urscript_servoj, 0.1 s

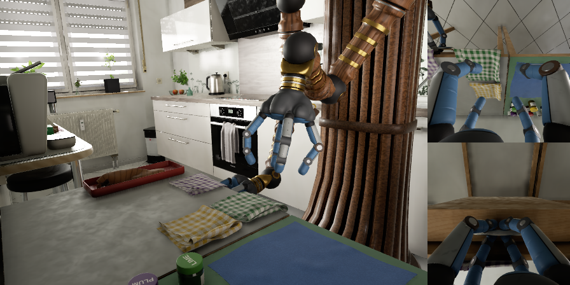R joints -40 -8 12 66 -131 -38 97, 645 -115 680, 100 0 -8, 6 71 70, 12, tips 0 -17 178, 15 -1 177, 0 14 177, -14 0 178. L joints -76 33 87 115 -28 -95 -69, 644 166 886, 30 0 -95, -67 71 -21, 104, tips 0 62 179, 62 0 179, 0 -62 179, -62 0 179. Torso joints 434. Base. Camera 1173 630 1100, -58 -79 -22, -80 60 -5
servoj([-0.6930, -0.1470, 0.2055, 1.1446, -2.2806, -0.6642, 1.6904]) # right
rq_move(239) # right
set_thumb([0.000, -0.017, 0.178]) # right
set_index([0.015, -0.001, 0.177]) # right
set_middle([0.000, 0.014, 0.177]) # right
set_ring([-0.014, 0.000, 0.178]) # right
servoj([-1.3285, 0.5688, 1.5134, 2.0000, -0.4897, -1.6664, -1.2009]) # left
rq_move(119) # left
set_thumb([0.000, 0.062, 0.179]) # left
set_index([0.062, 0.000, 0.179]) # left
set_middle([0.000, -0.062, 0.179]) # left
set_ring([-0.062, 0.000, 0.179]) # left
set_torso([0.434])
set_base([0.000, 0.000, 0.0000])

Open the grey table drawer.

rq_move(255) # right
set_thumb([0.000, 0.001, 0.167]) # right
set_index([-0.009, 0.000, 0.160]) # right
set_middle([0.000, -0.011, 0.160]) # right
set_ring([0.012, 0.000, 0.160]) # right
set_base([0.000, 0.000, -0.0003])
